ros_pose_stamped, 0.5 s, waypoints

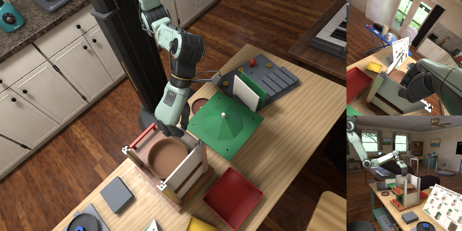R 520 -365 314, 8 -1 -100, -7 -100 1, 0, tips 20 45 149, 27 65 149, 6 64 149, -16 66 146. Base. Camera 770 -559 915, -43 31 -85, 78 60 -18
pose: {position: {x: 0.5199, y: -0.3653, z: 0.3137}, orientation: {x: 0.999, y: -0.033, z: 0.039, w: 0.006}}
gripper: {position: 0.0004}
thumb: {thumb_x: 0.0199, thumb_y: 0.0452, thumb_z: 0.1492}
index: {index_x: 0.0274, index_y: 0.0651, index_z: 0.1493}
middle: {middle_x: 0.0064, middle_y: 0.0644, middle_z: 0.1486}
ring: {ring_x: -0.0160, ring_y: 0.0662, ring_z: 0.1456}
base: {forward: 0.0000, left: 0.0000, turn_left: 0.000}

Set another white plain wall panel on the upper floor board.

pose: {position: {x: 0.5192, y: -0.3659, z: 0.3059}, orientation: {x: 0.999, y: -0.033, z: 0.040, w: 0.007}}
gripper: {position: 0.0026}
thumb: {thumb_x: 0.0199, thumb_y: 0.0437, thumb_z: 0.1493}
index: {index_x: 0.0274, index_y: 0.0662, index_z: 0.1494}
middle: {middle_x: 0.0062, middle_y: 0.0654, middle_z: 0.1486}
ring: {ring_x: -0.0160, ring_y: 0.0672, ring_z: 0.1456}
